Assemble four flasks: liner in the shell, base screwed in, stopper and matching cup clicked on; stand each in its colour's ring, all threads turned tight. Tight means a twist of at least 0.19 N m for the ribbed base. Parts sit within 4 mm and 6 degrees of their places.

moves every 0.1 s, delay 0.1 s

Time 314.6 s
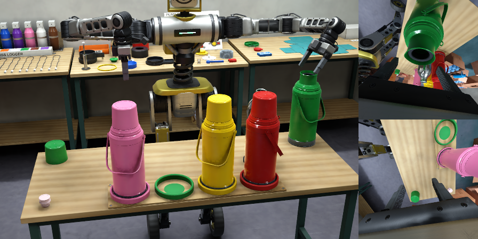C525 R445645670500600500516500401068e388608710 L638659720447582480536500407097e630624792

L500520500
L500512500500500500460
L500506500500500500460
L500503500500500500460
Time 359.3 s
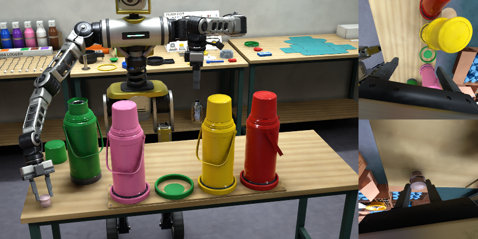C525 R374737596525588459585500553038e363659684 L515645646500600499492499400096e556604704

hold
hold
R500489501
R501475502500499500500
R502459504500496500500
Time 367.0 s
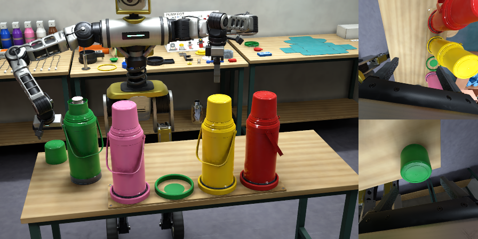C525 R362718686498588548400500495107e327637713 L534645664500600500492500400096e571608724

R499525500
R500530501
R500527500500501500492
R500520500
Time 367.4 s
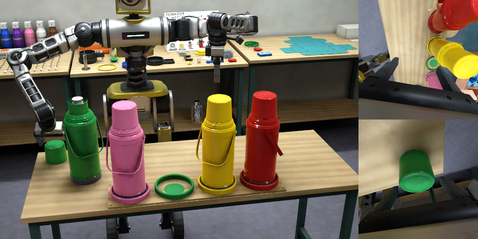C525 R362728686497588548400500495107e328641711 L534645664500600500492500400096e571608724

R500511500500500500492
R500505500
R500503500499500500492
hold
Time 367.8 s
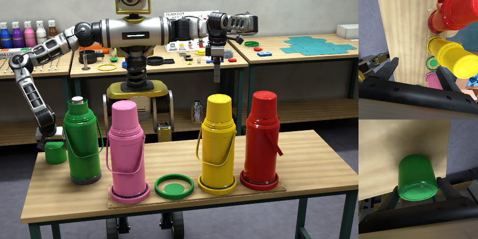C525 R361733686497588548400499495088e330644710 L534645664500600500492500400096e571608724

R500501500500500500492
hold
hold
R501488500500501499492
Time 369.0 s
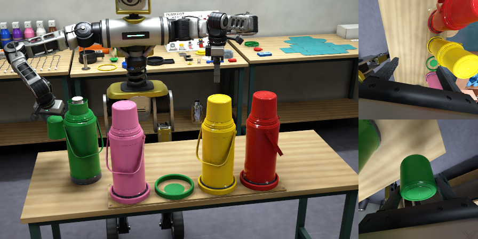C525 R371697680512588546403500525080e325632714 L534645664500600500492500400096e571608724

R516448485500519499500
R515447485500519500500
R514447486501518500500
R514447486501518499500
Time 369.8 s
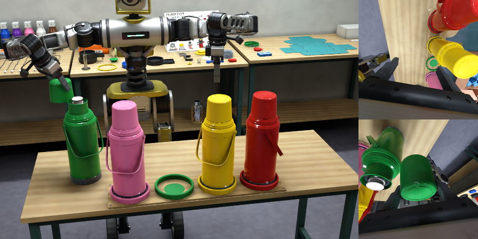C525 R383652667534588533430500572080e327627708 L534645664500600500492500400096e571608724

R526472474501518500500
R532487467501517500500
R535498464500516499500
R530505470499512499500
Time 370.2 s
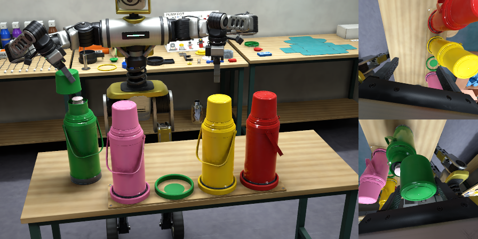C525 R395642655541588524451499587080e334626696 L534645664500600500492500400096e571608724

R521506479499507500500
R510504489
R503502496500501500500
hold
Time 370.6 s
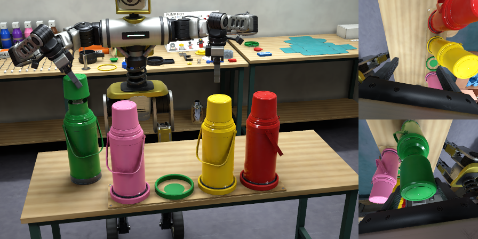C525 R403644648543588519459500591080e340627689 L534645664500600500492500400096e571608724

hold
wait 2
R499503500499500500500
R499508499
R499515499
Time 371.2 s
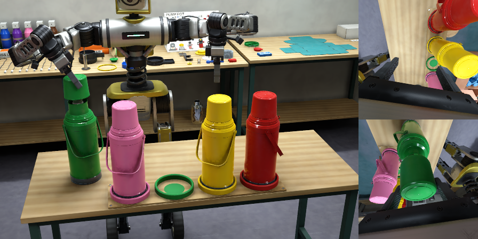C525 R403644648544588519460500591080e340627689 L534645664500600500492500400096e571608724

R500521500
R500524500
R500523500
R500520500
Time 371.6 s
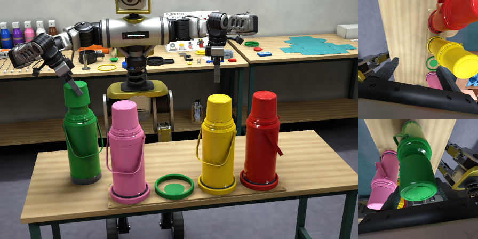C525 R403652647544588519460501591082e338630691 L534645664500600500492500400096e571608724

R500518500500500500492
R500519500
R500520500500500500492
R499517499
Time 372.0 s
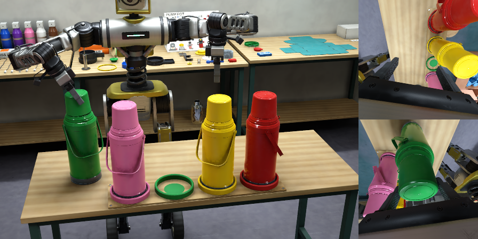C525 R403660647544588519459501591086e337632693 L534645664500600500492500400096e571608724

hold
R498516499
hold
hold
R501497500
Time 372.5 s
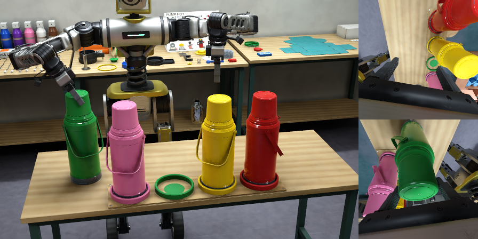C525 R403660648545587518460501591087e337633693 L535645664500600500492500400096e571608724

R506478501500501502500
R521464504500502500500
R535460507499504499500
R545468509499505499500
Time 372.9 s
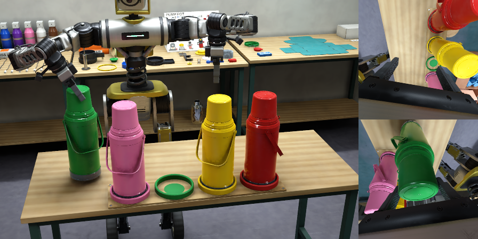C525 R406653648543588519461499592087e340631690 L534645663500600500492500400096e571608723

R550476509499506499500
R553483510500507499500
R554486510500507499500
R554488509500507499500
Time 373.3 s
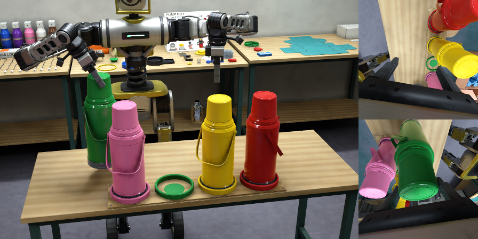C525 R427644652545588514470500595087e349628680 L534645664500600500492500400096e571608724

R554490507499507499500
R555491504499507499500
R555491498499507499500
R554492491500508499500
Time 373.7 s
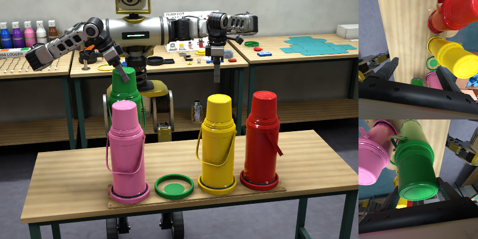C525 R451640655547588509480501598087e365625671 L534645664500600500492500400096e571608724

R552492484500508499500
R550493477499507499500
R546495470499507499500
R541498463499507499500
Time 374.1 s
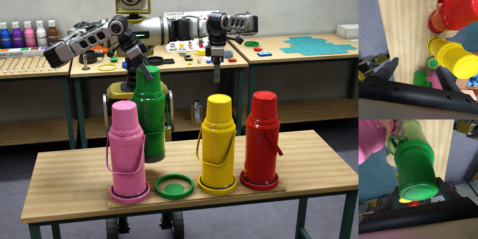C525 R474638649548588504490501600087e385621665 L534645664500600500492500400096e571608724

R536501458499508500500
R528507454499507500500
R520512453499506499500
R510517462499505499500
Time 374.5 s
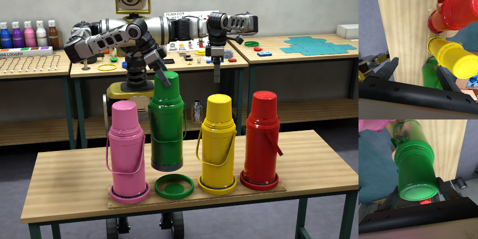C525 R490639632548588499501501600087e404616666 L534645664500600500492500400096e571608724

R503519475499503500500
R499517487
R498510494500501500500
R499504499
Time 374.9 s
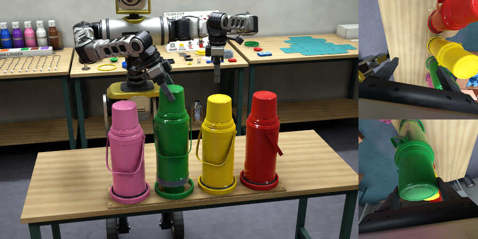C525 R493648620548587496505502600087e412617667 L534645664500600500492500400096e571608724

hold
hold
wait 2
R499497500
R499496500
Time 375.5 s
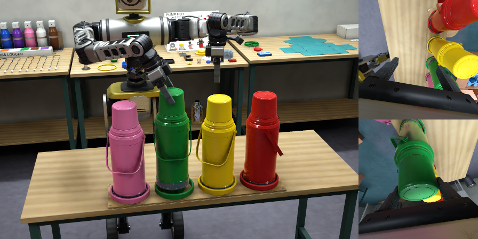C525 R493649620548587495506502600087e412618667 L534645664500600500492500400096e571608724

R499496501
hold
hold
hold
R502504503
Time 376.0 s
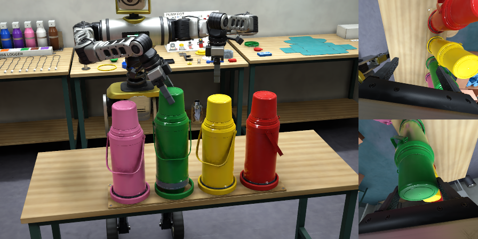C525 R493649620549587495506502600087e412618667 L534645664500600500492500400096e571608724

R505511505
R504517504
R501518502
R499514500
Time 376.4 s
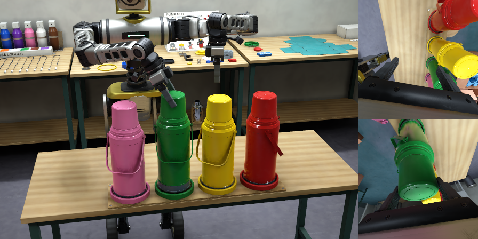C525 R494654621549587495506502600087e412621667 L534645664500600500492500400096e571608724

R499509500
R500503500
R499502501
hold
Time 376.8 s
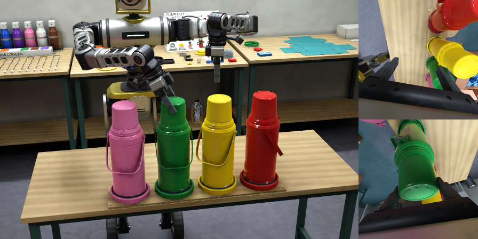C525 R494658621549587495506502600087e412624667 L534645664500600500492500400096e571608724

hold
hold
R501503500500500501519
R501501500
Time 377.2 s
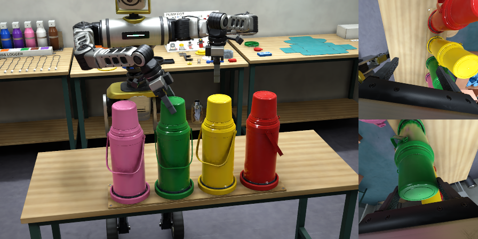C525 R494658621549587495506502600087e411624667 L534645664500600500492500400096e571608724

hold
hold
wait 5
R500501500
hold
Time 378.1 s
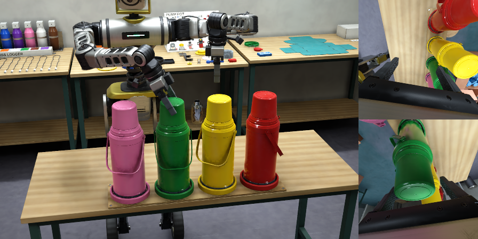C525 R494659621548587495506502600106e412624667 L534645664500600500492500400096e571608724

hold
hold
R500487500501500500500 L499500509
R499474501502500500500 L497499520
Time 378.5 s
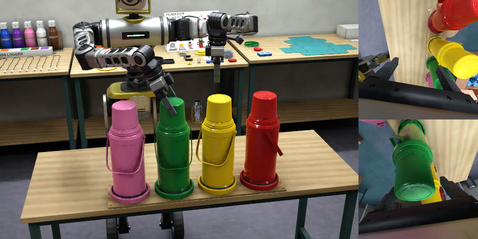C525 R494659621548588496506502600106e412624667 L534645664500600500492500400096e571608724

R495468504502499501500 L496499530
R487471507501498502500 L495499535
R473481512500496504500 L496499530
R461491518500493506500 L497500521
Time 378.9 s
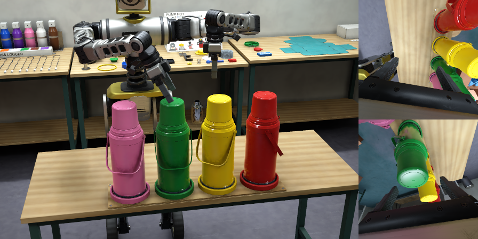C525 R491646623546589498504500600106e411617667 L533645677500600500492500400096e574609731

R453498522500491508500 L498500511
R449501525500490509500
R447502527500490510500 L500500500500500501500
R447501527500490510500
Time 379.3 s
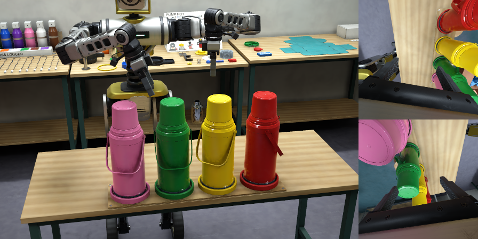C525 R470645633536593503491501600106e394618665 L532645681500600500492500400096e575610735

R447501527499490510500
R447501527499490510500
R447501526499490510500e459491511
R448500526498490509500e457484515
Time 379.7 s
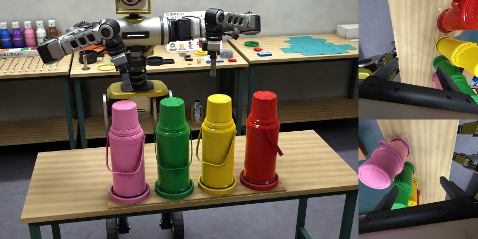C525 R448645644522597505477500597106e376618667 L532645681499600500492500400096e575610736

R448500527498489509500e456483519
R447501527498490509500e459482522
R448501526497490509500e461487524
R451501525497491509500e464496524
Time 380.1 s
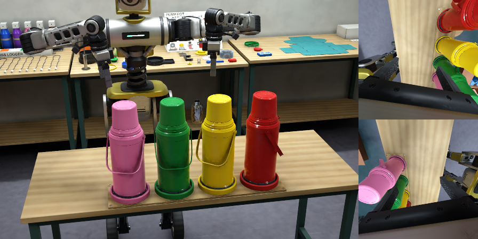C525 R426645655509600503463501593106e358611675 L532645681499600500492500400096e575610735

R461500521498493507500e471499521
R472500514499495504500 L500500500
R485500507
hold
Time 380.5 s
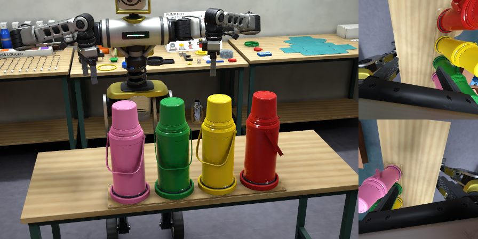C525 R411645663501600500455501589106e345610684 L532645681499600500492500400096e575610735

hold
hold
hold
hold
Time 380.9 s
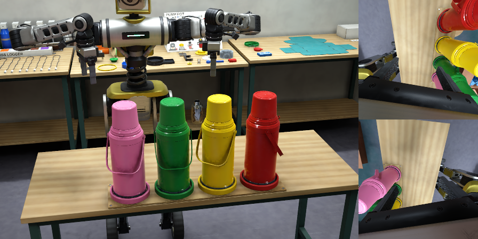C525 R411645663500600500455500589106e344610685 L532645681499600500492500400096e575610735

hold
hold
hold
hold
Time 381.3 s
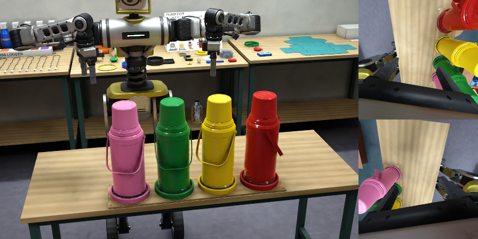C525 R411645663500600500455500589106e344610685 L532645681499600500492500400096e575610735

hold
hold
hold
hold
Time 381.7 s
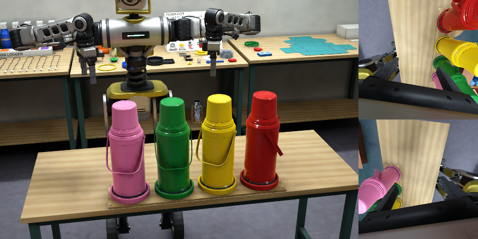C525 R411645663500600500455500589106e344610685 L532645681499600500492500400096e575610735

done
